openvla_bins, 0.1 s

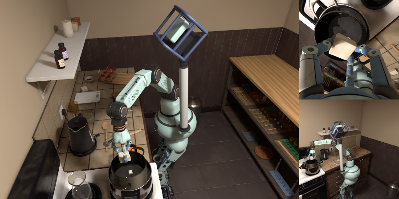R -134 274 1125, 6 89 46, -31 -42 85, 44, tips 0 -50 148, 15 13 147, -15 13 147. Base. Camera 2034, -2 -82 -57

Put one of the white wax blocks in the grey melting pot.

128 128 128 128 128 128 52 128 128 128 128 128 128 128 128 128 129 135 128
